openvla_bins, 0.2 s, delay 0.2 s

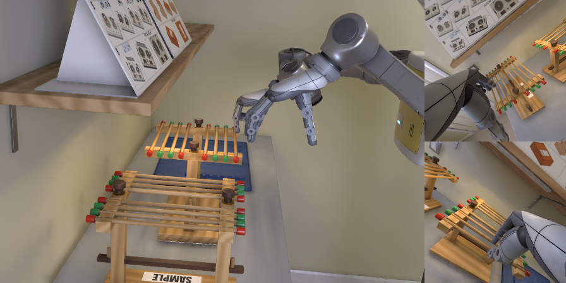R 94 -35 1532, -27 91 31, -96 -27 -5, 5, tips 16 36 134, 17 65 136, 7 48 75, -11 43 71. L 142 -11 1011, -6 95 31, 100 8 -4, 104, tips 9 10 133, 25 -112 135, 6 -113 135, -11 -113 131. Base. Camera 755, 6 -95 -31

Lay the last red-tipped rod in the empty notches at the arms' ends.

141 125 126 128 128 128 10 128 128 128 128 128 128 128 128 129 128 128 128 128 128 128 128 128 128 255 128 128 128 128 128 128 128 128 128 128 128 128 128 128 128
